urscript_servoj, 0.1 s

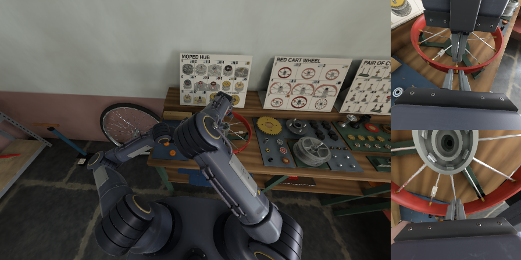R joints -57 73 -73 86 63 82 39, 480 -14 81, -15 26 -95, -86 -50 0, 2. L joints 52 95 92 123 -108 65 10, 455 30 79, 38 -65 -66, -86 -51 0, 13. Torso joints 480. Base. Head 5 52. Camera 48 7 679, 61 5 -79, 9 -100 0
servoj([-0.9914, 1.2658, -1.2807, 1.5003, 1.0945, 1.4239, 0.6783]) # right
rq_move(251) # right
servoj([0.9116, 1.6588, 1.6092, 2.1520, -1.8841, 1.1406, 0.1670]) # left
rq_move(225) # left
set_torso([0.480])
set_base([0.000, 0.000, 0.0000])
set_head([0.0874, 0.9061])

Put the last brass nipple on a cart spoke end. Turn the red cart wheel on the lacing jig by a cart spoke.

servoj([-0.9921, 1.2658, -1.2784, 1.5008, 1.0993, 1.4230, 0.6799]) # right
rq_move(255) # right
servoj([0.9304, 1.6952, 1.5830, 2.1398, -1.9119, 1.1281, 0.1338]) # left
rq_move(224) # left
set_base([0.000, 0.000, 0.0001])
